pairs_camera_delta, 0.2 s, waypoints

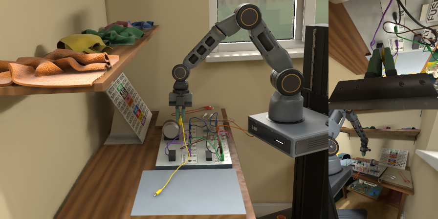R 68 33 1513, -1 99 16, 99 3 -10, 10. Base. Camera 676, -6 -95 -31

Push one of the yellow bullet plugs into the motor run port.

position x=+15 y=-10 z=+45 rotation rx=-7.5 ry=+6.0 rz=+1.6 grip=-10 | base forward=+0 left=+0 turn_left=+0.0
